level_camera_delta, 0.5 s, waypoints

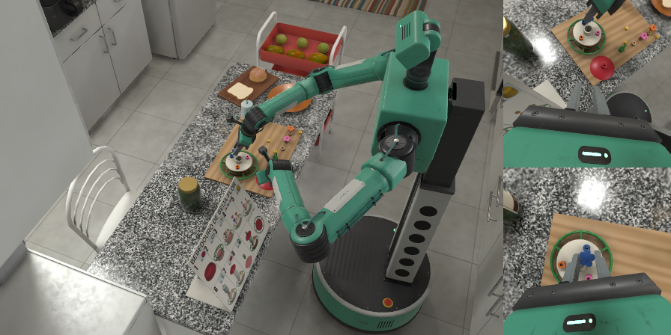R -90 1550 1467, -42 91 2, 3 -1 100, 29. L 33 1447 1219, -21 82 53, 92 -1 38, 22. Base. Camera 1647, -1 75 66, 100 1 0

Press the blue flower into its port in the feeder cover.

R481509500500500499501 L500500500 B500500500
